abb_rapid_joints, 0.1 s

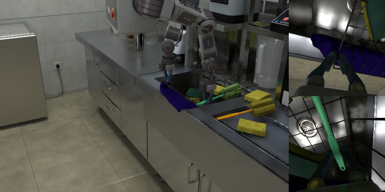R joints 74 -10 29 57 32 -13 -18, 370 -66 -10, 0 0 -100, 19 -98 0, 15. L joints 94 -10 24 113 24 18 31, 218 103 52, 0 0 -100, 20 -98 0, 2. Torso joints 639. Base. Camera -303 -1378 658, 23 88 -41, 96 -26 -1
T_ROB_R: MoveAbsJ [74.3,-10.1,29.4,57.1,31.8,-12.7,-17.9], vmax, fine, tool0;
T_ROB_R: g_MoveTo 14.7;
T_ROB_L: MoveAbsJ [93.5,-10.3,23.9,113.2,24.4,17.7,31.2], vmax, fine, tool0;
T_ROB_L: g_MoveTo 2.2;
Set_torso [639.0];
Set_base [0.0,0.0,0.0];

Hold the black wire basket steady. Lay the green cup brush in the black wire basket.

T_ROB_R: MoveAbsJ [73.1,-10.4,28.8,55.7,31.3,-12.6,-18.4], vmax, fine, tool0;
T_ROB_R: g_MoveTo 0.1;
T_ROB_L: MoveAbsJ [93.5,-10.3,23.8,113.2,24.3,17.7,31.0], vmax, fine, tool0;
T_ROB_L: g_MoveTo 0.4;
